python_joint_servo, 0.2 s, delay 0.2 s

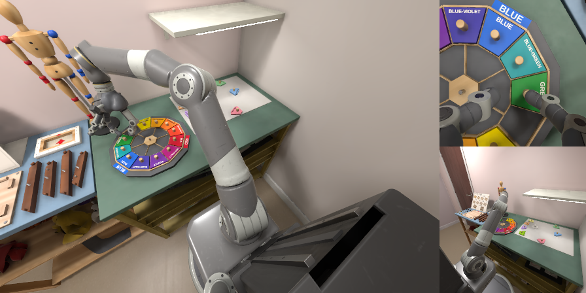R joints 9 44 53 64 -56 115 -58, 605 244 83, -26 13 -96, 55 84 -3, 33, tips 0 -29 176, 30 124 158, 0 27 178, -30 122 159. Torso joints 514. Base. Camera 4 119 556, 52 -32 -79, -52 -85 0
arm.servo_j([0.153, 0.773, 0.917, 1.114, -0.986, 2.009, -1.012])
arm.gripper.move(0.033)
arm.move_thumb(0.000, -0.029, 0.176)
arm.move_index(0.030, 0.124, 0.158)
arm.move_middle(0.000, 0.027, 0.178)
arm.move_ring(-0.030, 0.122, 0.159)
torso.move(0.514)
base.move(0.000, 0.000, 0.000)

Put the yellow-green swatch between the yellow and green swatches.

arm.servo_j([0.506, 0.489, 1.006, 1.539, -0.703, 1.693, -0.733])
arm.gripper.move(0.034)
arm.move_thumb(0.000, -0.030, 0.176)
arm.move_index(0.030, 0.125, 0.156)
arm.move_middle(0.000, 0.028, 0.178)
arm.move_ring(-0.030, 0.125, 0.157)
